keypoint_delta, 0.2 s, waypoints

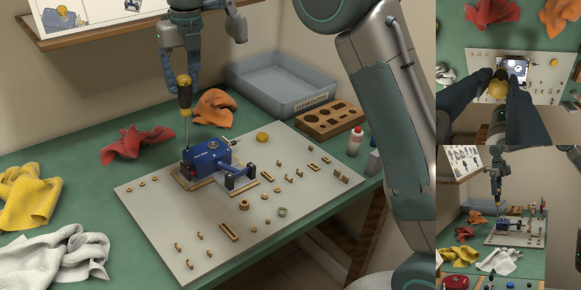R -59 440 801, 3 100 -3, 94 -1 35, 31. Base. Camera 695, 0 60 80, 100 0 0

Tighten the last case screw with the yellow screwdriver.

R500501499509500505492499498
